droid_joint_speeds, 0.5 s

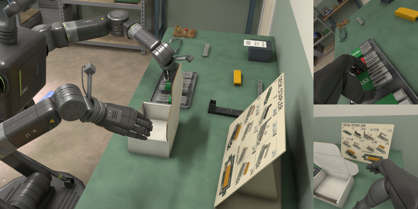R joints 100 64 -67 97 100 -61 46, 566 -233 229, 0 64 -77, 100 0 0, 96, tips 15 -12 123, 21 106 124, 4 106 125, -13 107 122, -28 104 102. L joints 107 35 -102 79 66 -105 131, 607 318 47, 9 0 -100, -2 -100 0, 50, tips 16 -15 125, 21 -80 125, 4 -80 125, -13 -80 121, -28 -77 109. Torso joints 173. Base. Camera 819 -1027 845, -18 81 -56, 98 22 1

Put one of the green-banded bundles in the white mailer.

[0.00, 0.00, 0.00, 0.00, 0.00, 0.00, 0.00, 0.00, 0.000, 0.000, 0.000, 0.000, 0.000, 0.000, 0.000, 0.000, 0.000, 0.000, 0.000, 0.000, 0.000, 0.000, 0.000, 0.17, 0.13, 0.10, 0.36, -0.05, 0.11, -0.48, 0.63, 0.000, 0.000, 0.000, 0.000, 0.000, 0.000, 0.000, 0.000, 0.000, 0.000, 0.000, 0.000, 0.000, 0.000, 0.000, 0.000, 0.000, 0.000, 0.000]
